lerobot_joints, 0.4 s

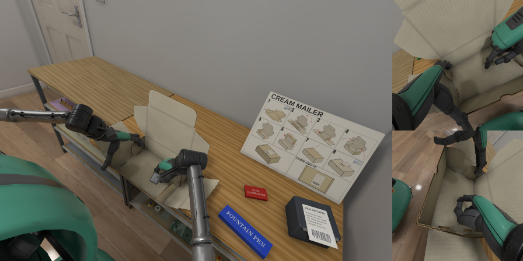R joints 28 36 -39 105 58 -71 -32, 426 -89 777, -3 -9 -100, 31 94 -9, 0, tips 33 78 94, 29 110 122, 6 40 64, -10 37 59, -22 37 55. L joints 28 47 -52 129 22 -77 69, 390 85 816, -10 -20 -97, -99 -2 10, 96, tips 15 37 106, 21 -130 107, 5 -131 108, -13 -131 104, -31 -125 83. Torso joints 257. Base. Camera 103 -330 1354, 70 36 -62, 55 -82 14
{"right_j1.pos": 28.1, "right_j2.pos": 35.6, "right_j3.pos": -39.3, "right_j4.pos": 105.4, "right_j5.pos": 57.6, "right_j6.pos": -71.2, "right_j7.pos": -32.0, "right_grip.pos": 0, "right_thumb_x.pos": 33.1, "right_thumb_y.pos": 78.4, "right_thumb_z.pos": 94.3, "right_index_x.pos": 28.7, "right_index_y.pos": 110.0, "right_index_z.pos": 121.7, "right_middle_x.pos": 5.6, "right_middle_y.pos": 40.5, "right_middle_z.pos": 63.8, "right_ring_x.pos": -9.8, "right_ring_y.pos": 37.5, "right_ring_z.pos": 58.6, "right_little_x.pos": -22.1, "right_little_y.pos": 37.2, "right_little_z.pos": 54.9, "left_j1.pos": 27.8, "left_j2.pos": 46.8, "left_j3.pos": -52.0, "left_j4.pos": 129.0, "left_j5.pos": 21.8, "left_j6.pos": -76.7, "left_j7.pos": 69.4, "left_grip.pos": 100, "left_thumb_x.pos": 15.2, "left_thumb_y.pos": 36.6, "left_thumb_z.pos": 105.7, "left_index_x.pos": 20.8, "left_index_y.pos": -130.0, "left_index_z.pos": 106.7, "left_middle_x.pos": 5.0, "left_middle_y.pos": -130.7, "left_middle_z.pos": 107.9, "left_ring_x.pos": -13.5, "left_ring_y.pos": -131.3, "left_ring_z.pos": 103.9, "left_little_x.pos": -31.0, "left_little_y.pos": -125.0, "left_little_z.pos": 83.3, "t1.pos": 256.6, "forward.pos": 0.0, "left.pos": 0.0, "turn_left.pos": 0.0}

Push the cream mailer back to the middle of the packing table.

{"right_j1.pos": 29.4, "right_j2.pos": 34.6, "right_j3.pos": -41.7, "right_j4.pos": 103.5, "right_j5.pos": 53.8, "right_j6.pos": -73.4, "right_j7.pos": -30.2, "right_grip.pos": 0, "right_thumb_x.pos": 33.1, "right_thumb_y.pos": 78.4, "right_thumb_z.pos": 94.2, "right_index_x.pos": 23.7, "right_index_y.pos": 96.0, "right_index_z.pos": 125.7, "right_middle_x.pos": 5.7, "right_middle_y.pos": 40.7, "right_middle_z.pos": 63.8, "right_ring_x.pos": -9.9, "right_ring_y.pos": 36.7, "right_ring_z.pos": 59.0, "right_little_x.pos": -21.8, "right_little_y.pos": 37.3, "right_little_z.pos": 55.1, "left_j1.pos": 26.3, "left_j2.pos": 47.1, "left_j3.pos": -52.8, "left_j4.pos": 129.3, "left_j5.pos": 17.4, "left_j6.pos": -74.5, "left_j7.pos": 70.8, "left_grip.pos": 100, "left_thumb_x.pos": 15.2, "left_thumb_y.pos": 36.5, "left_thumb_z.pos": 105.7, "left_index_x.pos": 20.7, "left_index_y.pos": -129.3, "left_index_z.pos": 106.4, "left_middle_x.pos": 2.0, "left_middle_y.pos": -130.6, "left_middle_z.pos": 107.9, "left_ring_x.pos": -10.5, "left_ring_y.pos": -129.3, "left_ring_z.pos": 104.9, "left_little_x.pos": -31.1, "left_little_y.pos": -125.0, "left_little_z.pos": 83.2, "t1.pos": 255.8, "forward.pos": 0.1, "left.pos": 0.0, "turn_left.pos": 0.0}
